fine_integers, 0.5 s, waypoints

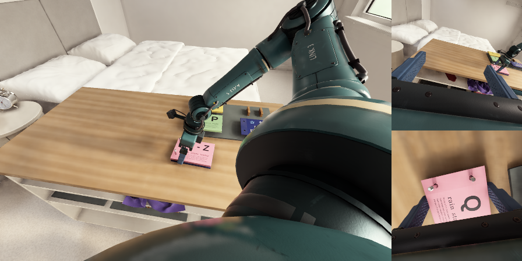R 397 -308 19, 22 15 -96, 53 -85 -1, 104. L 389 372 311, 65 -76 -7, -76 -65 -1, 110. Base. Head -45 44. Camera 87 -58 500, 51 -51 -69, -71 -71 0
39722,-30826,1857,-29193,-8360,-3930,10431,38917,37151,31078,17758,-8269,16644,11000,0,0,0,-7860,7665

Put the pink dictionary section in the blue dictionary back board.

39672,-30870,1564,-29300,-8369,-3924,11000,38960,37135,31073,17763,-8269,16638,11000,41,20,-2,-7844,7672
